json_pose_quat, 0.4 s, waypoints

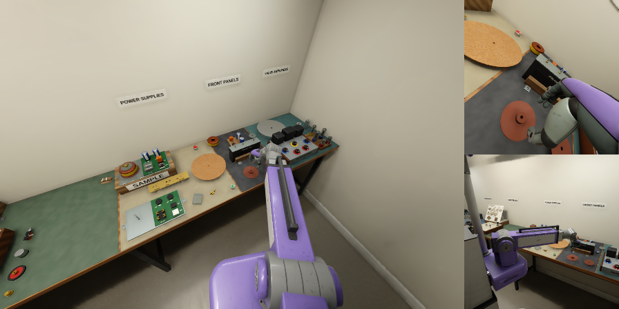R 637 -89 106, 0 0 -100, 96 27 0, 48, tips 15 15 122, 23 79 123, 6 79 123, -9 32 78, -19 32 71. Base. Camera 36 157 836, 69 -12 -72, -17 -99 0
{"arm": {"position": [0.637, -0.089, 0.106], "rotation": [0.001, 0.604, 0.797, 0.000], "gripper": 0.048, "thumb": [0.015, 0.015, 0.122], "index": [0.023, 0.079, 0.123], "middle": [0.006, 0.079, 0.123], "ring": [-0.009, 0.032, 0.078], "little": [-0.019, 0.032, 0.071]}, "base": [0.000, 0.000, 0.000]}

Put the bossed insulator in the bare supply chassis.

{"arm": {"position": [0.628, -0.079, 0.042], "rotation": [0.002, 0.589, 0.808, 0.000], "gripper": 0.038, "thumb": [0.015, 0.026, 0.120], "index": [0.023, 0.075, 0.122], "middle": [0.006, 0.073, 0.122], "ring": [-0.009, 0.031, 0.077], "little": [-0.018, 0.032, 0.069]}}
